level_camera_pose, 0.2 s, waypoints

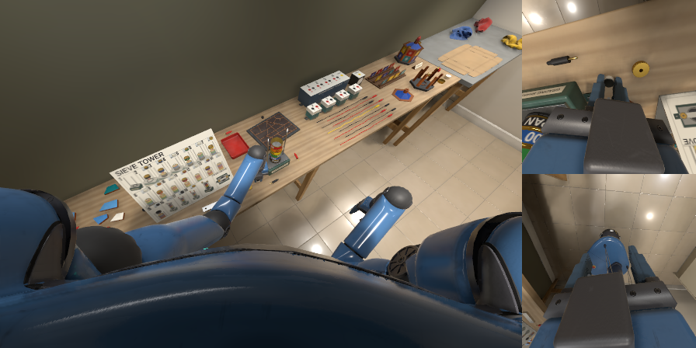R 429 741 200, 0 100 0, 73 0 -68, 69. L -16 809 419, 0 100 1, -98 0 -18, 19. Base. Camera 840, 0 87 48, 100 0 0
R607685300500600500573500432069 L496702355500600501402500482019 B500500500

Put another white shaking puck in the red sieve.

R607685300500600500574500432069 L500695355500600500405500468000
